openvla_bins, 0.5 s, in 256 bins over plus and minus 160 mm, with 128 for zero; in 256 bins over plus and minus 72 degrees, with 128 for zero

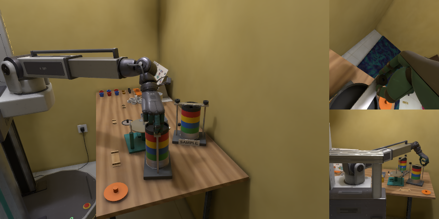R -27 68 730, -1 91 41, 27 39 -88, 25, tips 14 28 122, 24 67 123, 5 68 123, -8 29 71, -17 30 61. Base. Camera 1376, 0 -91 -40

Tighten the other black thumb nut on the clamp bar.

128 128 127 129 32 86 66 129 130 128 128 127 128 129 126 128 127 130 134 127 130 136 128 128 128
